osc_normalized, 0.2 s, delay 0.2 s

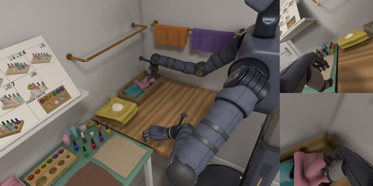R 698 -316 79, 17 25 -95, 36 -92 -17, 0, tips 15 32 124, 21 49 125, 3 47 126, -13 47 122, -27 49 109. L 426 207 78, 45 -7 -89, -88 -23 -42, 32, tips 15 -24 124, 21 -70 126, 4 -70 125, -13 -71 122, -28 -73 109. Base. Camera 95 819 858, 43 -70 -58, -88 -47 -8

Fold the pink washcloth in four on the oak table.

[0.001, 0.004, 0.024, 0.014, -0.013, 0.001, 1.00, 0.000, 0.000, 0.000, 0.000, 0.000, 0.000, 0.000, 0.000, 0.000, 0.000, 0.000, 0.000, 0.000, 0.000, 0.000, 0.000, 0.000, 0.000, 0.000, 0.000, 0.000, 0.34, 0.000, 0.000, 0.000, 0.000, 0.000, 0.000, 0.000, 0.000, 0.000, 0.000, 0.000, 0.000, 0.000, 0.000, 0.000, 0.000, 0.000, 0.000]
